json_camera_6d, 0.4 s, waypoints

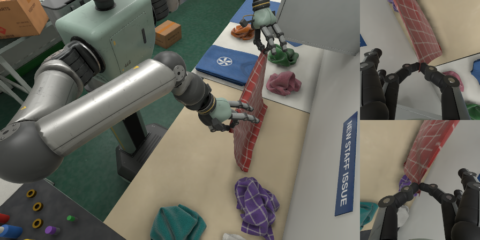R 160 19 614, 60 39 70, 78 -47 -41, 0, tips 0 -11 144, 23 78 145, 0 5 144, -23 78 145. L 334 -274 757, 24 91 35, -27 -29 92, 0, tips 0 7 143, 23 -78 145, 0 -5 145, -23 -78 145. Base. Camera 1592, -4 -59 -81
{"right": {"position": [0.160, 0.019, 0.614], "rotation": [-0.165, -0.791, 0.590, 0.782, -0.469, -0.410], "gripper": 0.000, "thumb": [0.000, -0.011, 0.144], "index": [0.023, 0.078, 0.145], "middle": [0.000, 0.005, 0.144], "ring": [-0.023, 0.078, 0.145]}, "left": {"position": [0.334, -0.274, 0.757], "rotation": [-0.934, 0.311, -0.176, -0.269, -0.287, 0.919], "gripper": 0.000, "thumb": [0.000, 0.007, 0.143], "index": [0.023, -0.078, 0.145], "middle": [0.000, -0.005, 0.145], "ring": [-0.023, -0.078, 0.145]}, "base": [0.000, 0.000, 0.000]}

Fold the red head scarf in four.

{"right": {"position": [0.151, 0.011, 0.612], "rotation": [-0.165, -0.786, 0.596, 0.776, -0.476, -0.414], "gripper": 0.000, "thumb": [0.000, 0.010, 0.133], "index": [0.023, 0.079, 0.145], "middle": [0.000, -0.022, 0.127], "ring": [-0.023, 0.078, 0.145]}, "left": {"position": [0.324, -0.282, 0.755], "rotation": [-0.934, 0.314, -0.172, -0.265, -0.283, 0.922], "gripper": 0.000, "thumb": [0.000, -0.011, 0.132], "index": [0.023, -0.078, 0.145], "middle": [0.000, 0.024, 0.126], "ring": [-0.023, -0.078, 0.145]}, "base": [-0.069, 0.000, 0.002]}
